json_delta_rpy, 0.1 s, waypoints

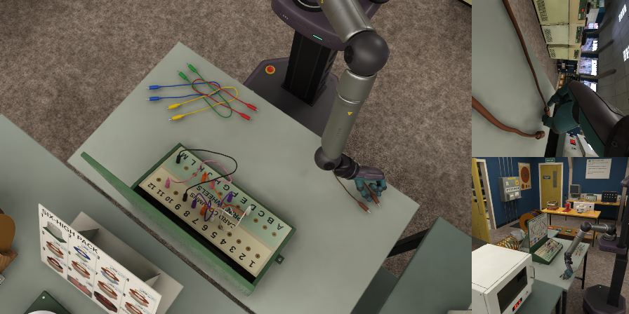R 389 500 832, 33 69 -65, -90 43 0, 10, tips 15 29 124, 15 64 125, 6 44 74, -10 40 66, -21 39 59. Base. Camera 912 356 2192, -25 -20 -95, -60 80 -1

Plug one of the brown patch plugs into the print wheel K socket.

{"arm": {"position": {"x": 0.2, "y": 0.2, "z": -0.1}, "rotation": {"roll": 0.3, "pitch": -0.1, "yaw": -0.5}, "grip": 0.03, "thumb": {"thumb_x": 0.0, "thumb_y": 5.5, "thumb_z": 0.0}, "index": {"index_x": 0.0, "index_y": -5.8, "index_z": 0.2}, "middle": {"middle_x": -0.1, "middle_y": -0.2, "middle_z": -0.7}, "ring": {"ring_x": 0.0, "ring_y": 0.0, "ring_z": 0.1}, "little": {"little_x": 0.2, "little_y": 0.0, "little_z": 0.1}}, "base": {"forward": 0.0, "left": 0.6, "turn_left": 0.0}}
